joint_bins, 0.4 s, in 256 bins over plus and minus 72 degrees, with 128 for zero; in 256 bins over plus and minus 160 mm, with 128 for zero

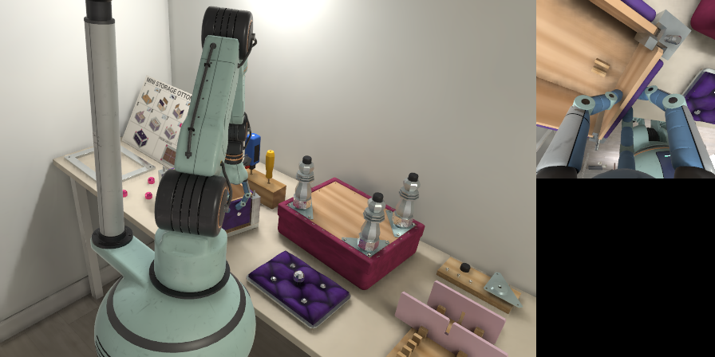R joints -35 37 115 -4 28 146, 345 248 118, -6 -4 -100, -29 -96 5, 22, tips 0 -13 147, 19 12 147, -17 13 147. Torso joints 321. Base. Camera -473 -566 903, 66 55 -51, 66 -75 6

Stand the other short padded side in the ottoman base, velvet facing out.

128 130 127 128 126 128 14 128 118 134 127 130 129 123 132 130 128 128 128 128
